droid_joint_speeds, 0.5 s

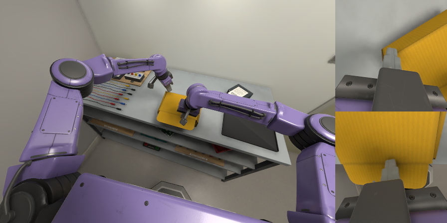R joints 92 26 85 102 -75 -85 105, 493 15 963, 21 20 -96, -2 -98 -21, 0. L joints 110 23 53 68 -39 -61 1, 664 127 974, 23 -25 -94, -73 -68 0, 0. Torso joints 769. Base. Head 13 53. Camera 122 17 1477, 59 13 -80, 22 -98 0

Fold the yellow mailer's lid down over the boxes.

[0.00, 0.00, 0.00, 0.00, 0.00, 0.00, 0.00, 1.00, -0.08, -0.12, 0.04, -0.22, 0.07, -0.13, -0.14, 1.00, 0.000, 0.000, 0.000, 0.000, 0.00, 0.00]
